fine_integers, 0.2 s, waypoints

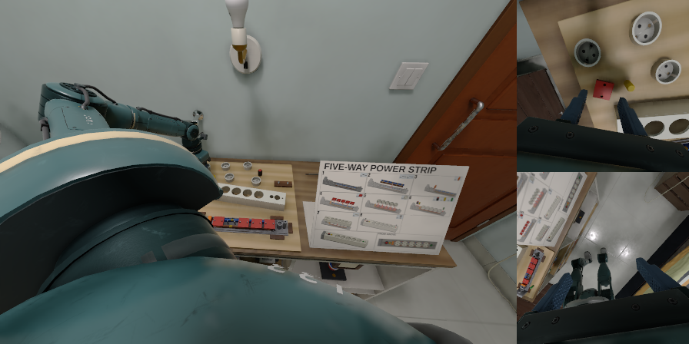R 367 -196 437, 0 0 -100, 0 -100 0, 110. L 268 630 64, 0 0 -100, 30 -95 0, 53. Base. Head 47 45. Camera 85 60 600, 48 52 -70, 73 -68 0
36738,-19567,43739,-31414,-1,1,11000,26801,63043,6397,-31038,-4726,-18,5274,0,0,0,8244,7783

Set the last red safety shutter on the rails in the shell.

36755,-19562,43702,-31414,-1,5,11000,26801,63043,5397,-31047,-4656,-10,5274,-4,0,-2,8238,7780
